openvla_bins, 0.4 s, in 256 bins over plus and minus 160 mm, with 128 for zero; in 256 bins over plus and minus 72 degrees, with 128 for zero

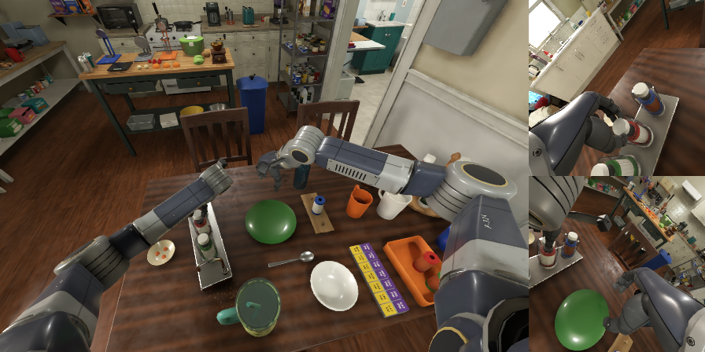R 16 17 671, 0 70 71, -58 -58 57, 56, tips 15 11 125, 24 82 126, 6 83 126, -10 40 66, -22 39 60. L -233 128 709, 0 70 71, 98 15 -14, 27, tips 15 -25 125, 24 -67 126, 7 -67 126, -10 -40 66, -21 -39 60. Base. Camera 778, 0 -70 -71

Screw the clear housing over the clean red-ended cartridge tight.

128 128 128 128 128 128 149 128 128 128 128 128 128 128 128 128 128 128 128 128 128 128 127 128 129 128 181 182 25 132 101 113 126 139 122 127 138 121 128 128 126 128 128 126 128 128 128
